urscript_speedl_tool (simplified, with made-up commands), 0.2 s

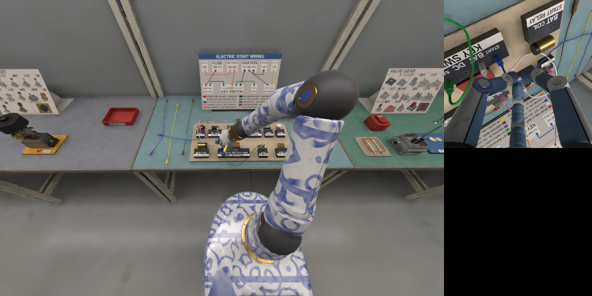R -6 649 492, -37 85 37, -57 -52 63, 8, tips 0 -8 147, 12 7 147, -12 6 146. Base. Head 0 55. Camera 771, 0 82 57, 100 0 0

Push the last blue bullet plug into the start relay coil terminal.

speedl(in_tool([0.077, 0.106, 0.023, -0.12, -0.39, 1.21]), a=5)
rq_move(242)
set_thumb([0.000, 0.000, 0.000])
set_index([0.000, 0.000, 0.000])
set_middle([0.000, 0.000, 0.000])
set_base([0.000, 0.000, 0.00])
set_head([0.00, 0.00])
